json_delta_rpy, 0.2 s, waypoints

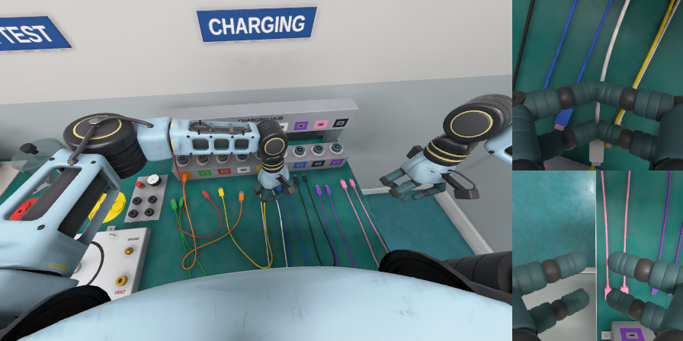R 269 -405 919, -20 0 -98, 0 100 0, 14, tips 19 -15 109, 19 15 109, -19 15 109, -19 -15 109. L 339 -90 828, -23 -10 -97, -38 92 0, 0, tips 19 4 109, 19 -5 110, -19 -6 107, -19 5 107. Base. Head -6 57. Camera 122 -9 1331, 53 -5 -84, -10 -100 0

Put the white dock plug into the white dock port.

{"right": {"position": {"x": -0.1, "y": -0.1, "z": -0.1}, "rotation": {"roll": 0.2, "pitch": -0.1, "yaw": -0.1}, "thumb": {"thumb_x": 0.0, "thumb_y": -0.1, "thumb_z": 0.1}, "index": {"index_x": 0.0, "index_y": -0.1, "index_z": 0.2}, "middle": {"middle_x": 0.0, "middle_y": -0.1, "middle_z": 0.2}, "ring": {"ring_x": 0.0, "ring_y": 0.1, "ring_z": 0.2}}, "left": {"position": {"x": 8.7, "y": 50.6, "z": 2.3}, "rotation": {"roll": 0.0, "pitch": 1.7, "yaw": -11.4}, "thumb": {"thumb_x": 0.0, "thumb_y": -13.7, "thumb_z": -12.7}, "index": {"index_x": 0.0, "index_y": 21.0, "index_z": -22.9}, "middle": {"middle_x": 0.0, "middle_y": 15.5, "middle_z": -15.2}, "ring": {"ring_x": 0.0, "ring_y": -15.1, "ring_z": -15.6}}, "base": {"forward": -0.3, "left": 0.0, "turn_left": 0.0}, "head": {"pan": 0.4, "tilt": -0.1}}
